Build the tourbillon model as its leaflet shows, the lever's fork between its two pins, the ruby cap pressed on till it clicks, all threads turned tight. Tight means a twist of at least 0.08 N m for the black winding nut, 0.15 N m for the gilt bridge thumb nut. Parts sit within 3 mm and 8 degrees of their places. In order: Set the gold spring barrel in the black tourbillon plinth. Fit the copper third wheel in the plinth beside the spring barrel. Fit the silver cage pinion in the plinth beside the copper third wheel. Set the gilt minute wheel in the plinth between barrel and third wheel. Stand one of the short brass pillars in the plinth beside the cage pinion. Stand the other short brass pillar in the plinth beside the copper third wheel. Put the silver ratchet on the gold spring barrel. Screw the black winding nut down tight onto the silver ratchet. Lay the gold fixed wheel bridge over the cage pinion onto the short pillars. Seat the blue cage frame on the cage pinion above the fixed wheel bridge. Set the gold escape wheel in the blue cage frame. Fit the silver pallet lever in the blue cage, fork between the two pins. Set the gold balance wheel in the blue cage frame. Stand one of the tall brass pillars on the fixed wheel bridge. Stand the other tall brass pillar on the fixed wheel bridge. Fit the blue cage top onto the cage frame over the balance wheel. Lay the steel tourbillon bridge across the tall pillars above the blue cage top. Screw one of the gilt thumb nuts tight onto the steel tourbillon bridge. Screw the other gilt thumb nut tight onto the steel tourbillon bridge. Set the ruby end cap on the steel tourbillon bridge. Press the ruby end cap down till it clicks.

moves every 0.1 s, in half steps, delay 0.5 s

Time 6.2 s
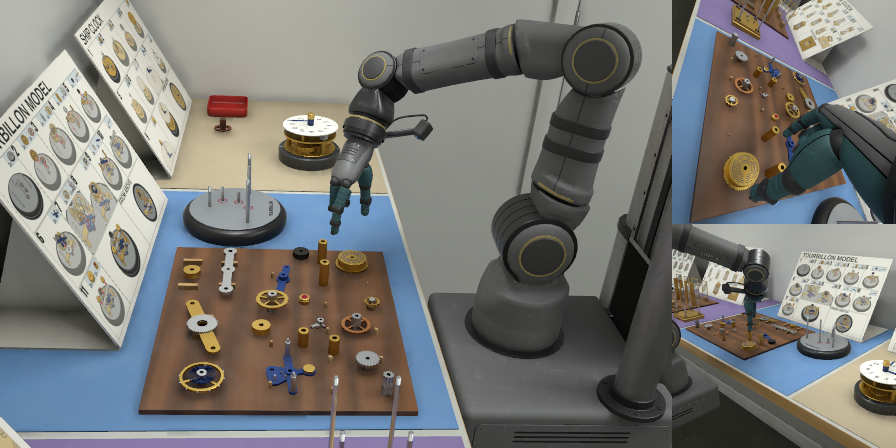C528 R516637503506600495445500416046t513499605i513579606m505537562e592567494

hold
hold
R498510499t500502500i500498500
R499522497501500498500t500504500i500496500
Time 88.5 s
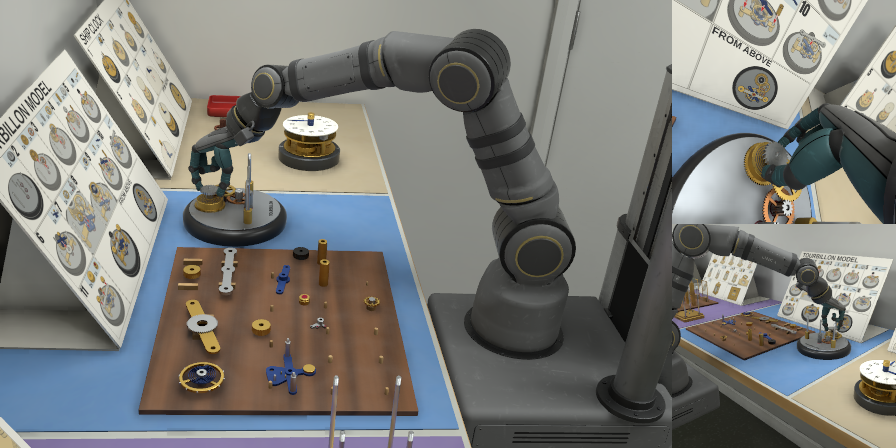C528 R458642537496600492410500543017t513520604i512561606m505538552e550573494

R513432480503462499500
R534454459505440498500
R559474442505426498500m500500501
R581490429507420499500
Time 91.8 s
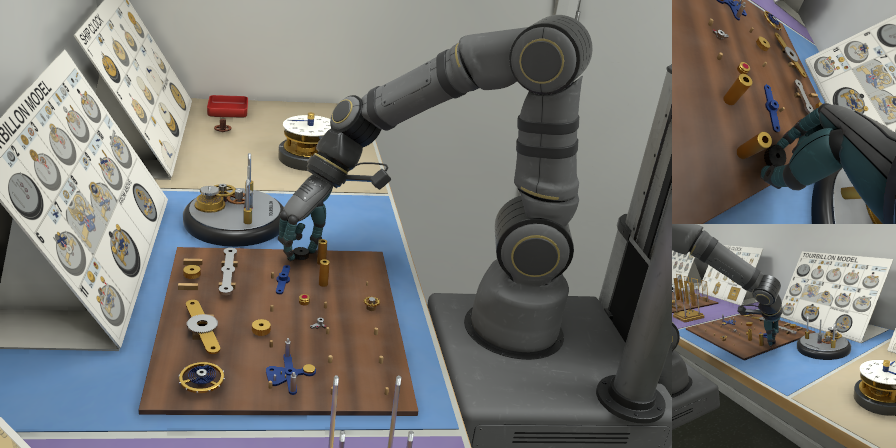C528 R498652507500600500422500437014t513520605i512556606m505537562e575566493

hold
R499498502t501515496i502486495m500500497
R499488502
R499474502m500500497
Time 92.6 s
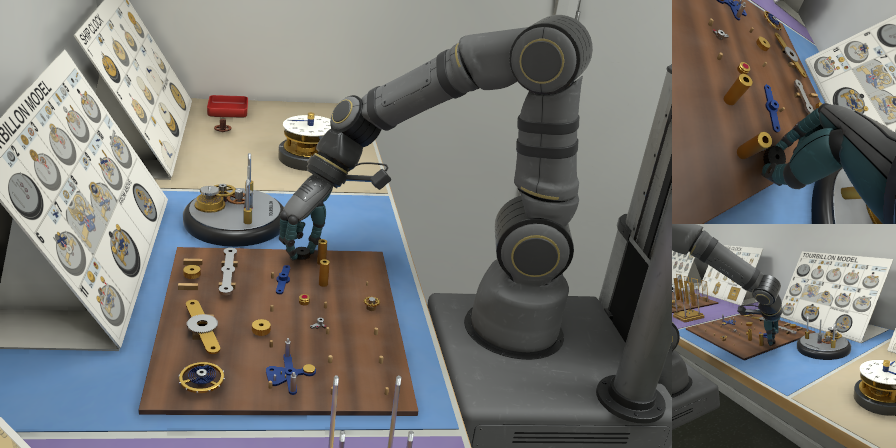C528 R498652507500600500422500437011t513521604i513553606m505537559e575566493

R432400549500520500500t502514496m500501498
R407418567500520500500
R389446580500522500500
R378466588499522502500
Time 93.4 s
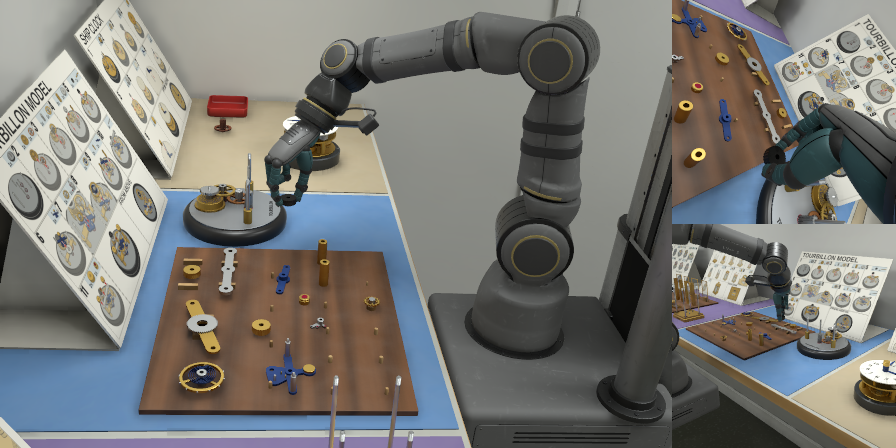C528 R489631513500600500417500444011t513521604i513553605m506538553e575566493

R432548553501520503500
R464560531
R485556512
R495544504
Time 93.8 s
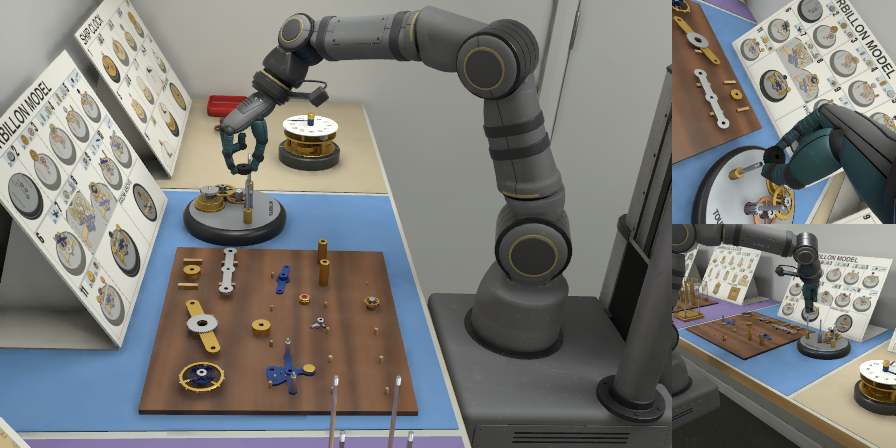C528 R471626526501600500411500455012t513521604i513553605m506538553e557571497

R499526502
hold
hold
hold
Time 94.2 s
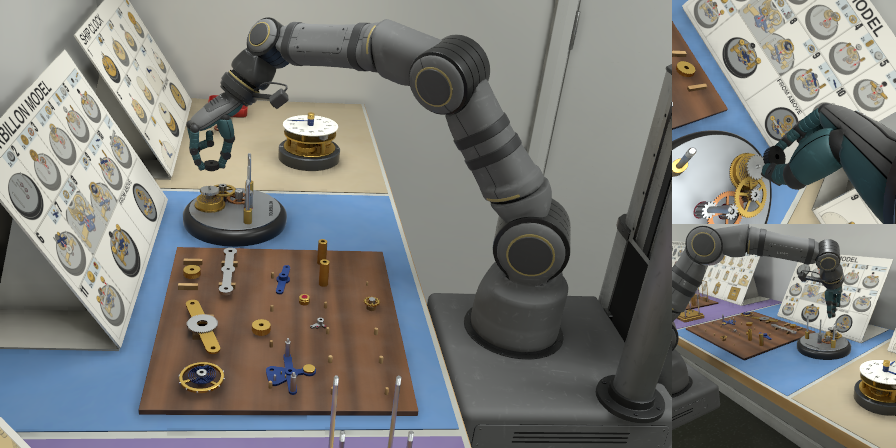C528 R458633536500600500406500466012t513521604i513553605m506538553e544578502

hold
hold
R500502500
hold
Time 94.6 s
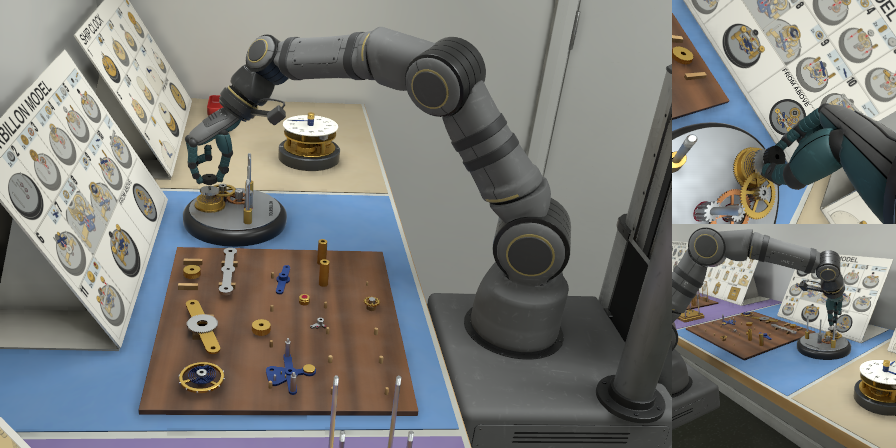C528 R458637537500600500406500467012t513521604i513553605m506538553e544579503

R500506500
R500506500
R499508502
R499508502
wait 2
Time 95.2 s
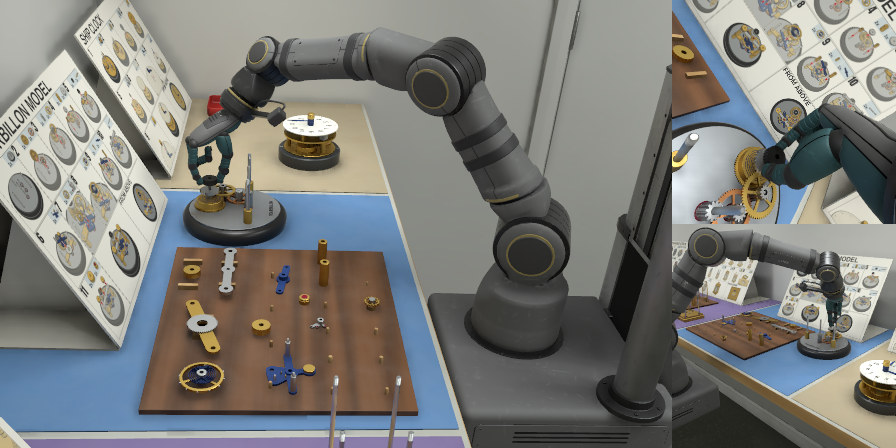C528 R458638537500600500406500467012t513521604i513553605m506538553e544579503

hold
hold
R500500500500532500500
R500500500500562500500
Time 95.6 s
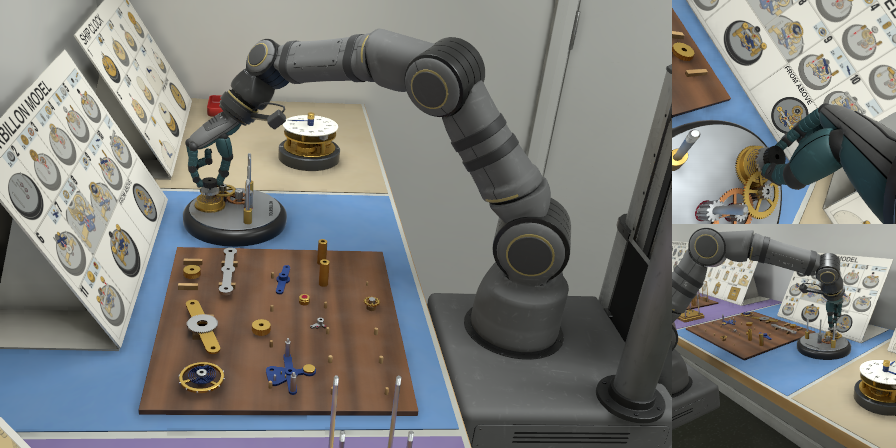C528 R458639537500600500406500467012t513521604i513553605m506538553e543579503

R502500501500584500500
R501500503500590500500
R501500503500584500500e512486441
R499500502500576500500
R500500500502570501500
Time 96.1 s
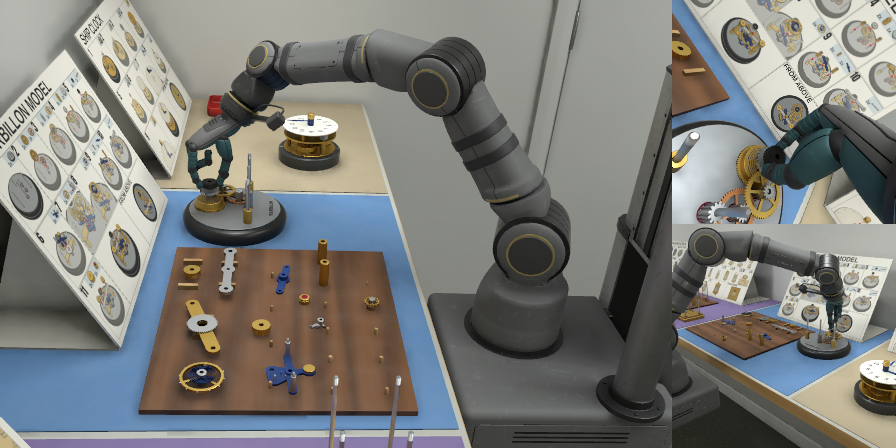C528 R458639537500600500402500478012t513521604i513553605m506538553e545577501

R500500500502566501500
R500500500502566501500
R499500502500566500500
R501500503500572500500
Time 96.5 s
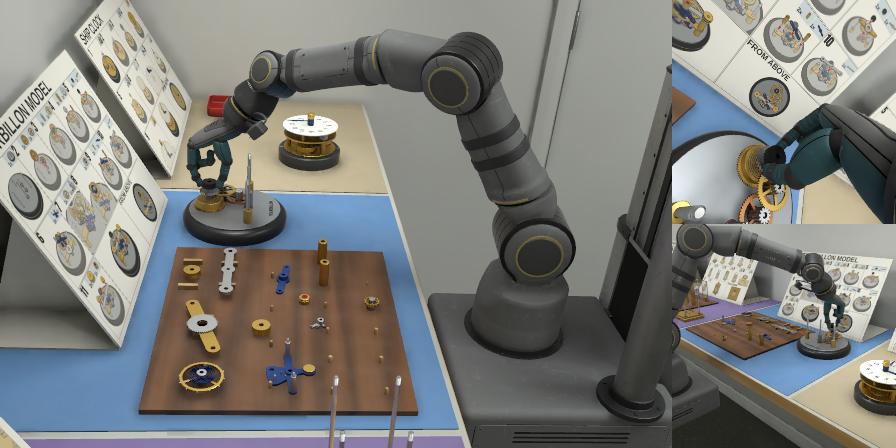C528 R458639537500600500403500524011t513522604i513553605m506538553e548575492

R501500503500580500500
R502500501503590499500
R500498500503594499500
R500498500503572499500
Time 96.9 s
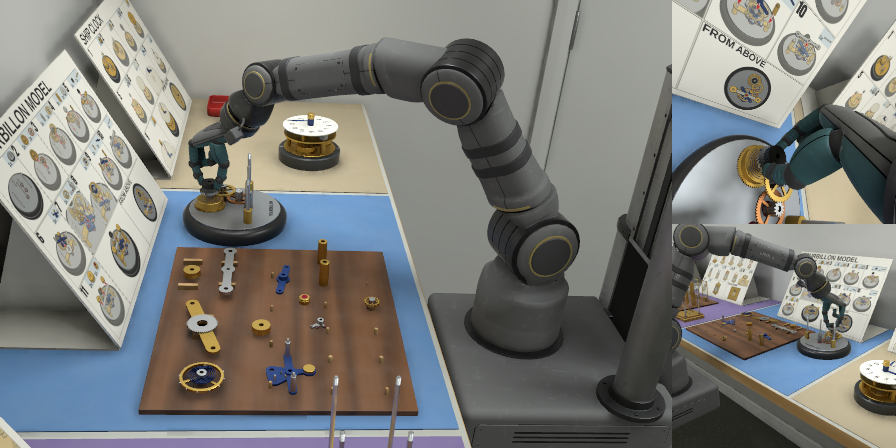C528 R458639537500600500417500556011t513522604i513553605m506538553e546576484

hold
R500500500
R500500500500506500500
hold
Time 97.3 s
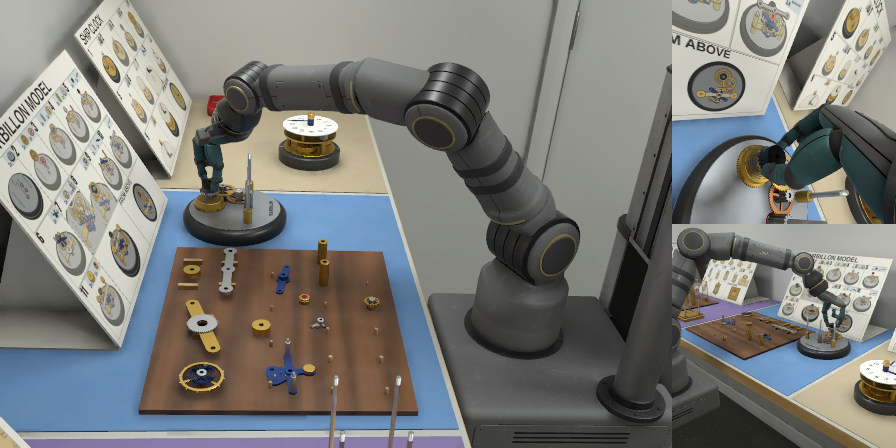C528 R458639537500600500450500586011t514522604i513553605m506538553e539583474

hold
R517498484t502511497i501490497
R532498469t500504499i500496499
R540498462t500499500i500499500
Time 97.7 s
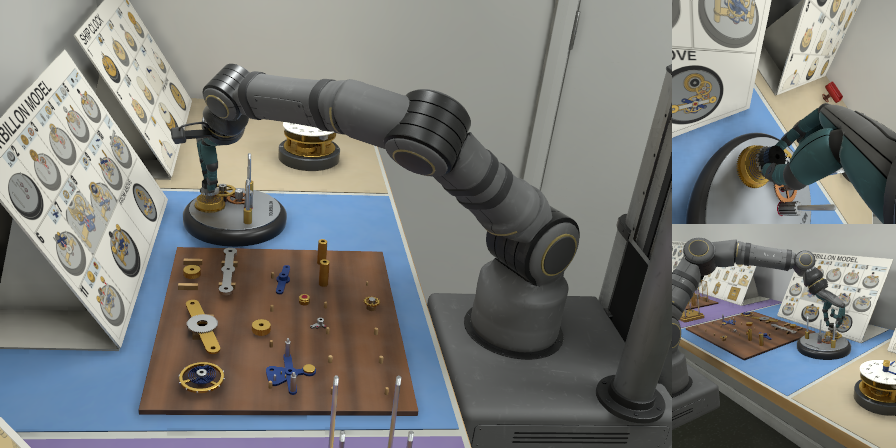C528 R458639537500600500466500594011t513522604i513553605m506538553e535587471

R537500463t499495501i501497499
R519500463t499494501i502495499
R506500467t499495500i501498499
R492500471t500493500i501506500m500499502
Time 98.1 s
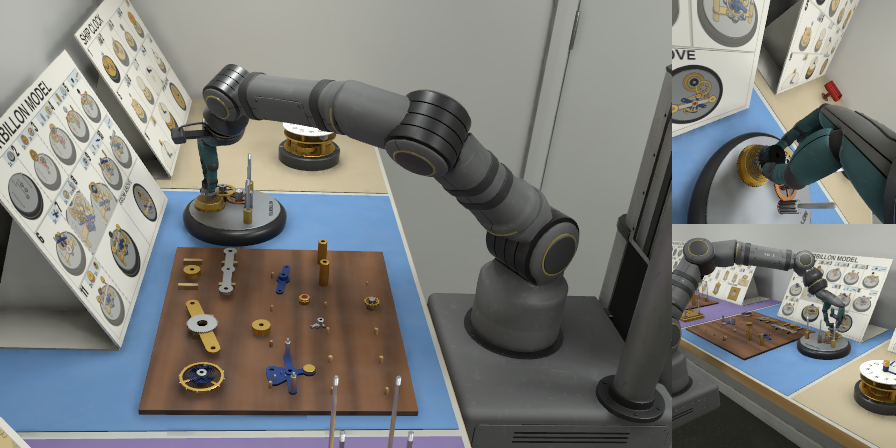C528 R459639536500600501467499594010t515525603i512558606m506538553e537586469

R481502477t500492500i500510500m500499506
R471500483t500495500m500498506
R465500493i500508500m500499506
R466502505i500508500m500500504
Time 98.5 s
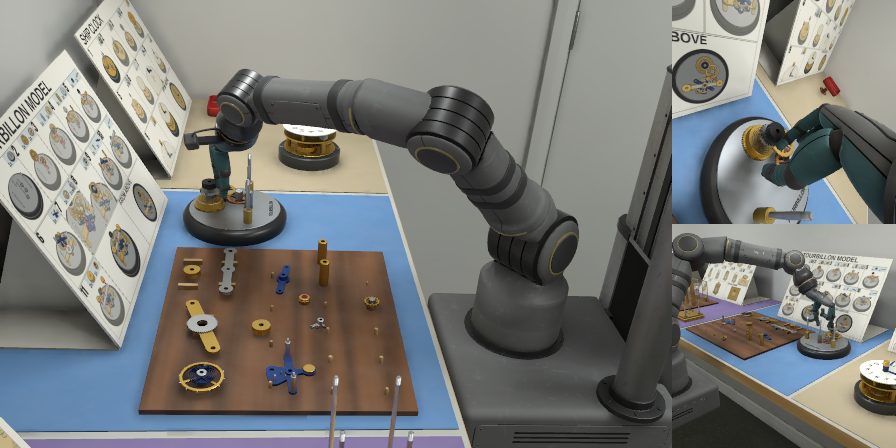C528 R464639530500600500467500594015t513520604i513556605m506538553e542584465

R471502517i500508500m500501503
R482502527i499509500
R493502532
R508500533i498508500
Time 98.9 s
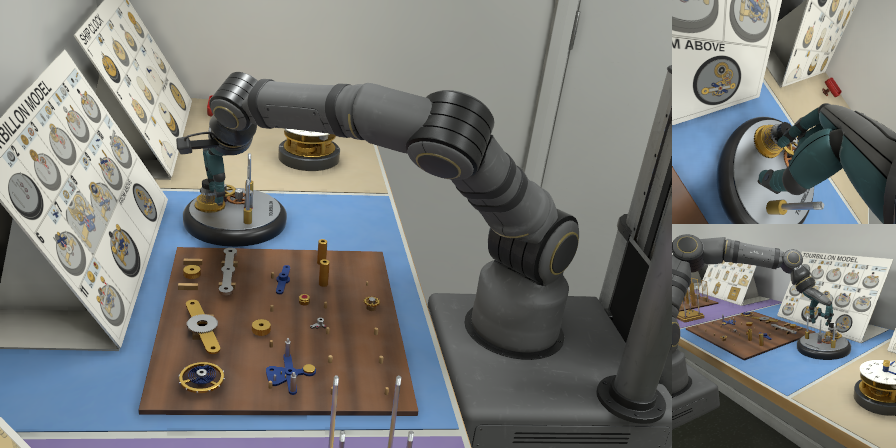C528 R461639527500600500467500594023t513513604i513561605m506536559e540585465

R521500529e505494503
R533500524e513488496
R537500512i498499500e521486490
R534500499i499496500e522484487
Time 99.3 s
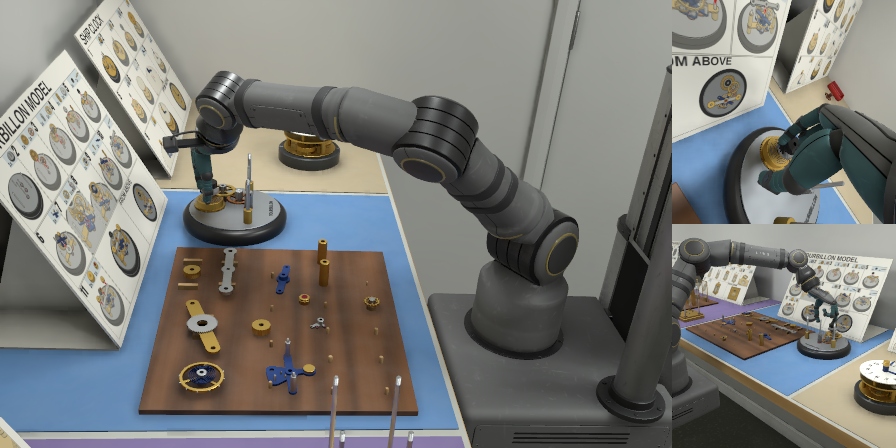C528 R457639529500600500467500594026t513513604i514566605m506537562e537587467

R529500488i499494501e523486485
R517500480i500494501e520492483
R506500474i501494500e513498484
R491500473i501494500
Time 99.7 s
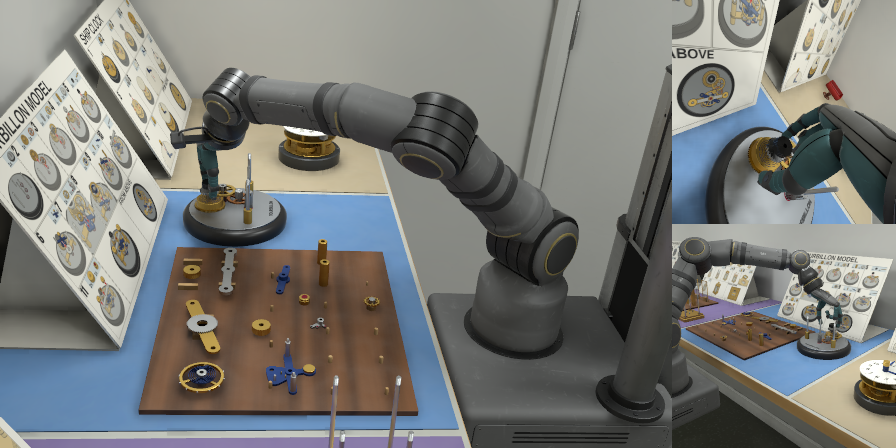C528 R460639533500600500467500594030t513513604i512574605m506537562e538586467

R480500474i502494500
R468500479i502494500
R458500485
R461502502i502501500
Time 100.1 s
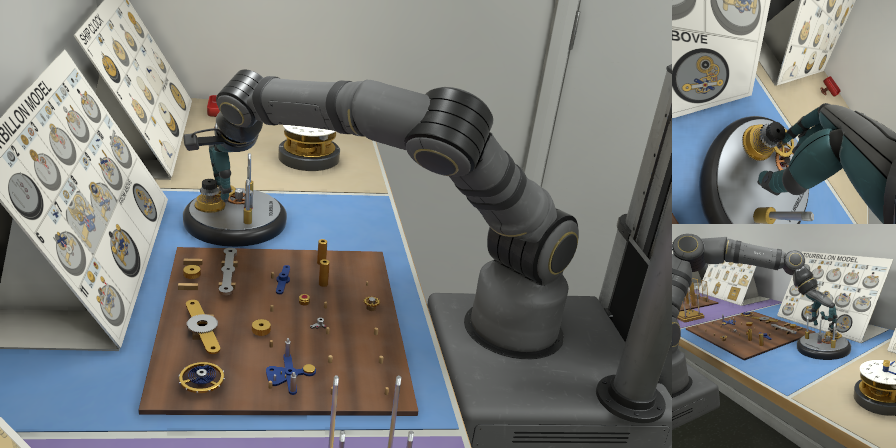C528 R464639531500600500467500594028t513513604i511570606m506537562e541584465

R469502516i501503500
R483500525i501504500
R494500529i500505500
R509500531i499506500
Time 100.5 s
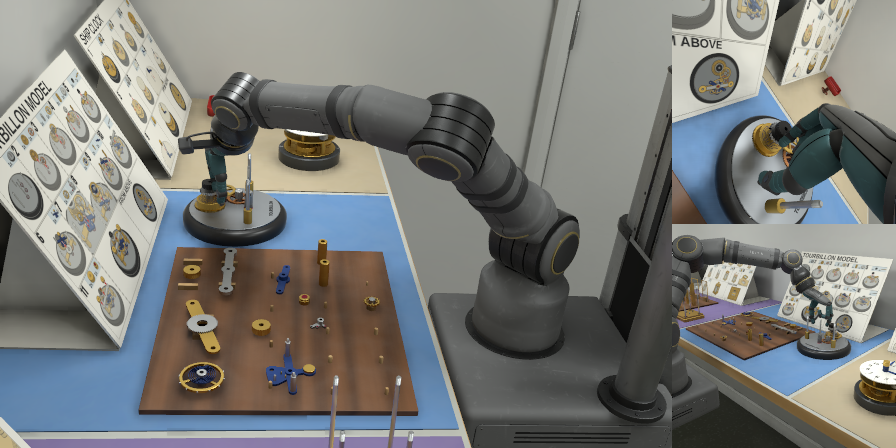C528 R461639527500600500467500595023t513513604i512561605m506537562e540586464

R519500530i499506500
R532500525i498507501
R540498518i498507501
R543500504i497502500
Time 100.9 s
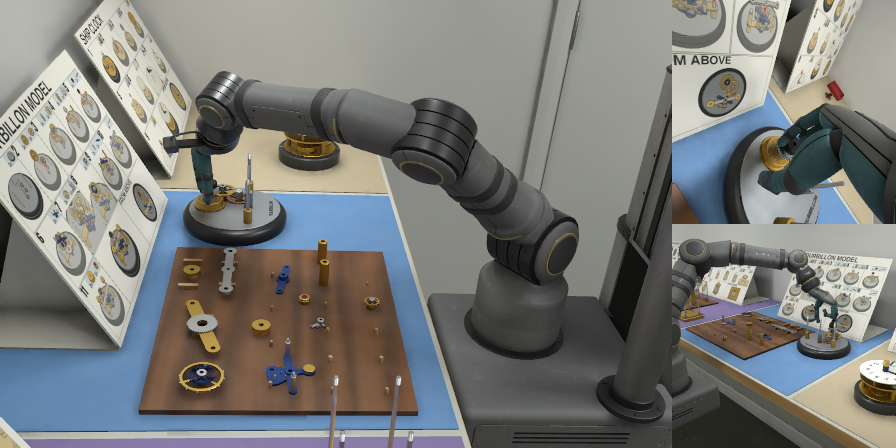C528 R457639529500600500467500594023t513513604i514561605m506537562e536588467

R533500488i497497500
R518500478i497495500
R507500472i498493500
R492500471i500493500
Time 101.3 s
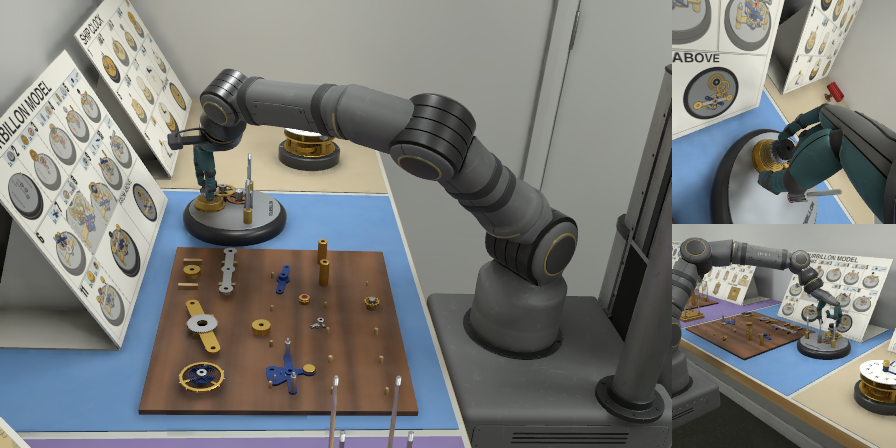C528 R460639533500600500466500594029t513513604i515572606m506537562e538586468

R480500474i501493500
R468500479i502493499
R459500488
R460502504
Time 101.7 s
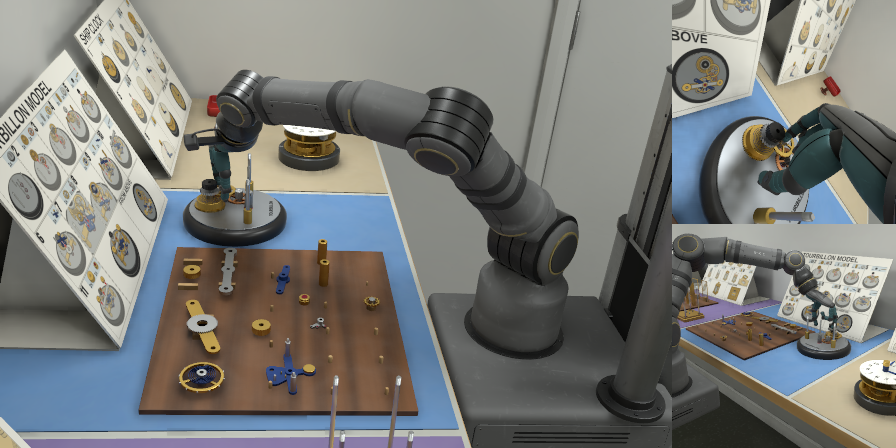C528 R464639531500600500467500594028t513513604i510571605m506537562e541584465

R471502517i500503501
R483500525i500504501
R494500529i500506501
R509500531i500507501
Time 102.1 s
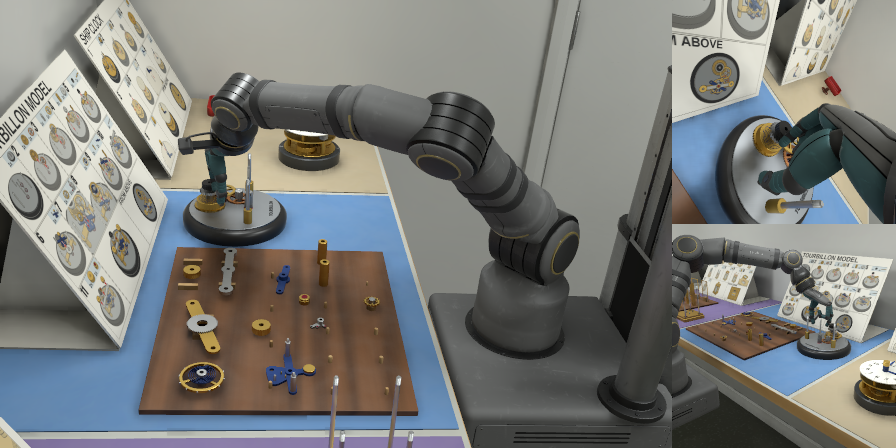C528 R462639527500600500467500595024t513513604i512561605m506537562e541585464

R520500531i499508500
R521500524i498509500
Ri498508500
Ri497502500
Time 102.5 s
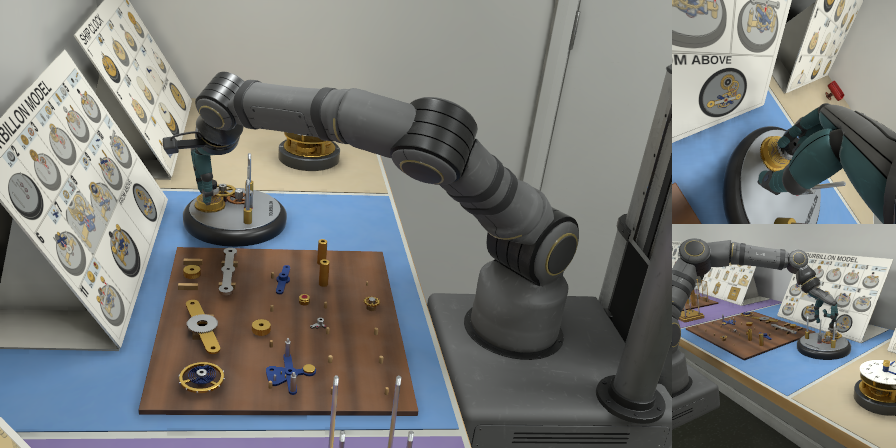C528 R457639529500600500467500594023t513513604i514560605m506537562e536588467

Ri497498500
Ri498496500
Ri499495500
Ri500494500
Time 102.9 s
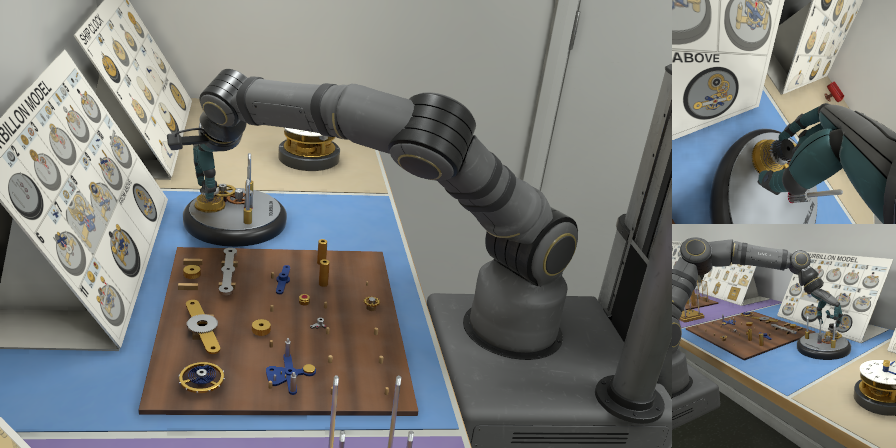C528 R459639533500600500467500594028t513513604i514571605m506537562e537586468

R503500499i500494500
R512498499i500493500
R523498498i501492500
R529498492i501491500
R528498485i501490499
R517500475i501491499
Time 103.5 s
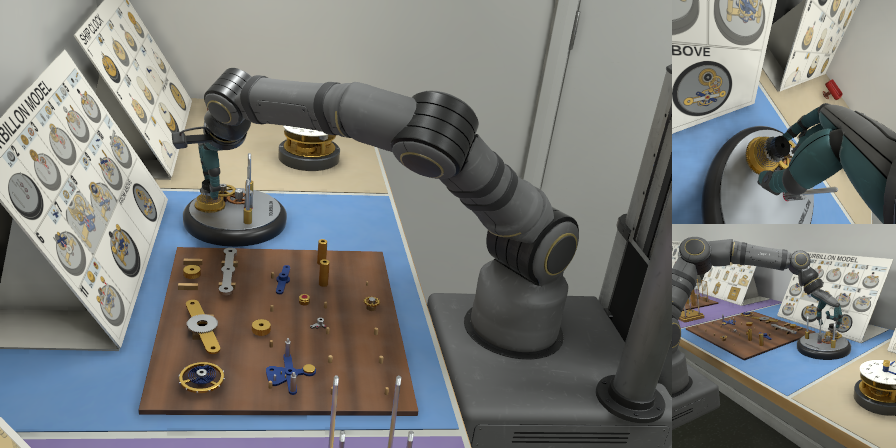C528 R459639533500600500467500594028t513513604i512571605m506537562e537586468

R506500471i502491499
R490500470
R480500474
R469500482i501499500
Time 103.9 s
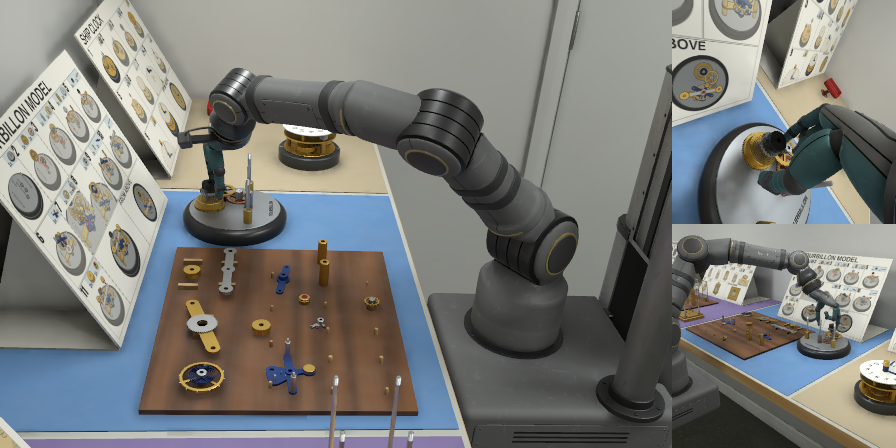C528 R462639533500600500467500594027t513513604i511569606m506537562e540584467

R466500492i500503501
R467500503i500505501
R472500515i500506501
R482500522i500506500
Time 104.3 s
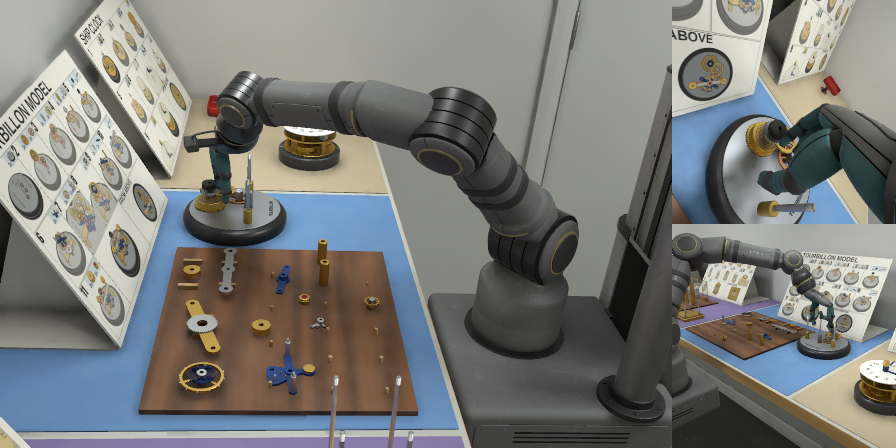C528 R464639529500600500467500594023t513513604i513560604m506537562e541584465

R494500529i499507500
R510500530
R521500529i498506500
R533500524i498505500
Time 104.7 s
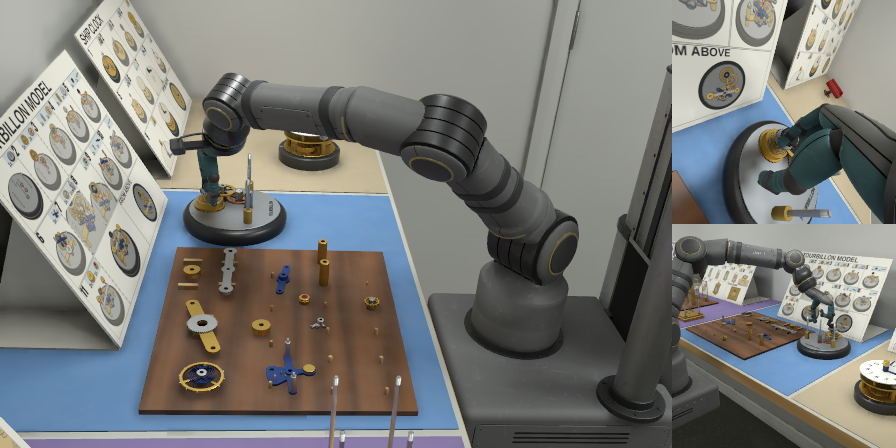C528 R459639527500600500467500594023t513513604i513561605m506537562e538587466

R538498513i497502500
R537500499i498497500
R531500489i499495500
R518500478i500493500
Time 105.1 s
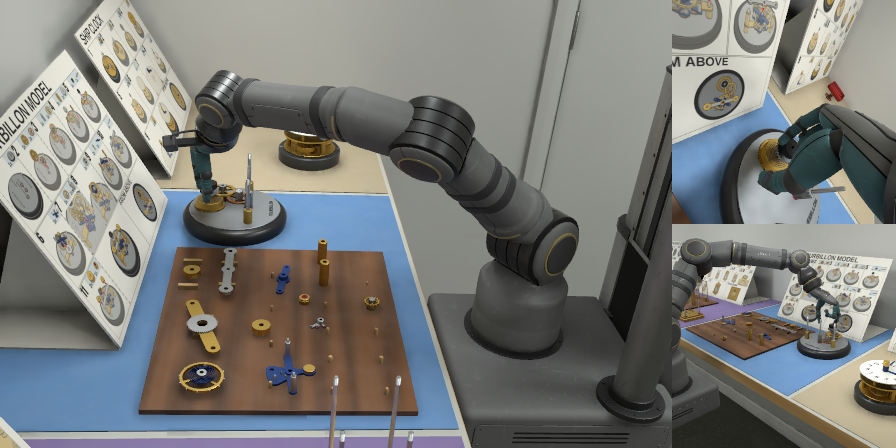C528 R457639530500600500467500594025t513513604i514564605m506537562e536587468

R506500474i501493500e510500480
R492500471i501493500e499508484
R480500474e490514488
R468500479i502494500
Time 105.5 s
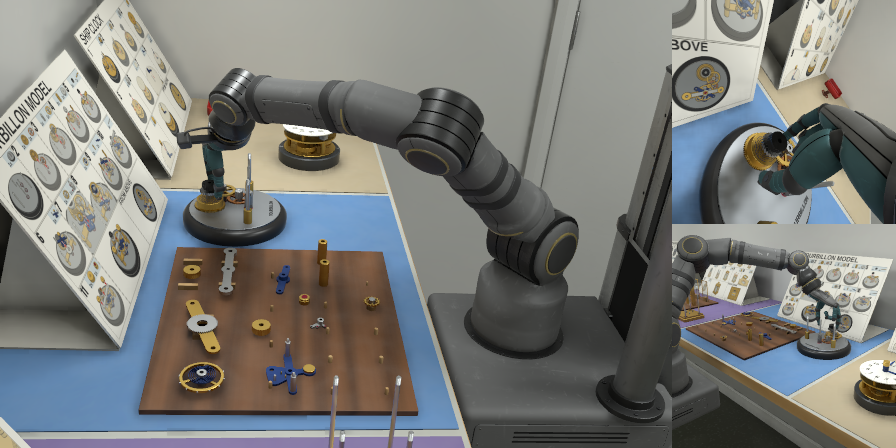C528 R462639533500600500467500594029t513513604i511572605m506537562e540584467

R459500488
R462502503i501501500
R471502517i501503501
R483500525i500504501
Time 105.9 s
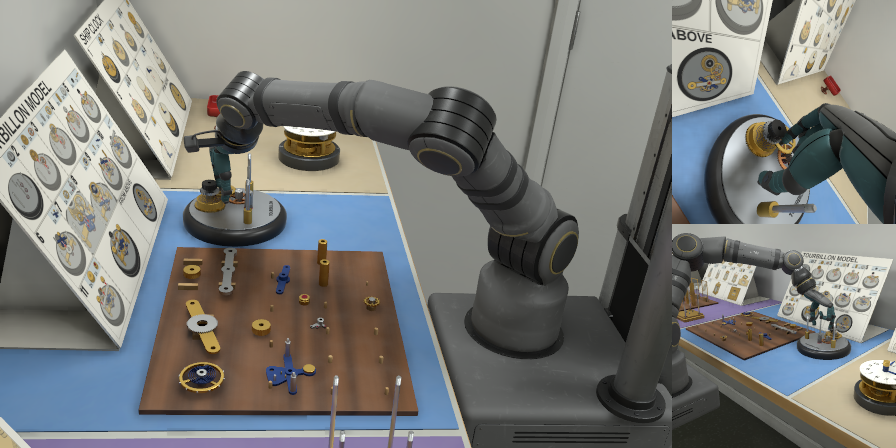C528 R464639529500600500468500595026t513513604i511566605m506537562e541585464

R494500529i500506501
R510500530i499506500
R520500531i499507500
R532500525
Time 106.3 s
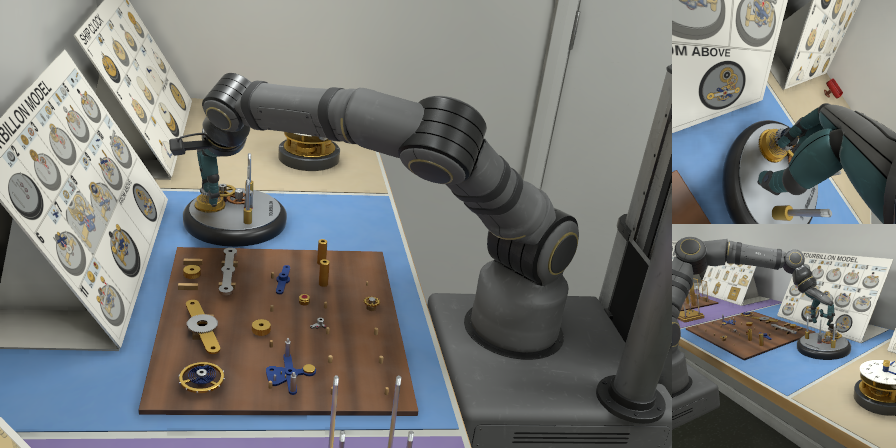C528 R458639527500600500467500594023t513513604i513561605m506537562e537587465

R541498521i497505500
R541498503
R532500485i498496499
R520500474i499495499
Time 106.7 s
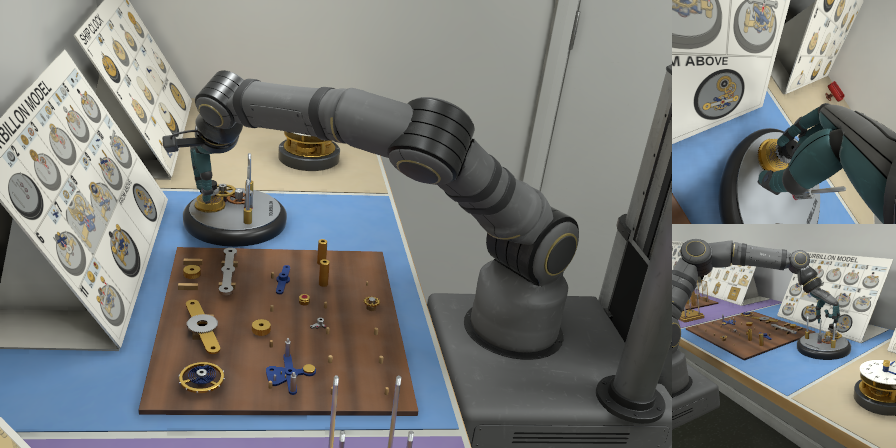C528 R457639530500600500466500594024t513513604i514562606m506537562e536588467

R507500468
R492500467i501495500
R481500470
R469500477i502496500
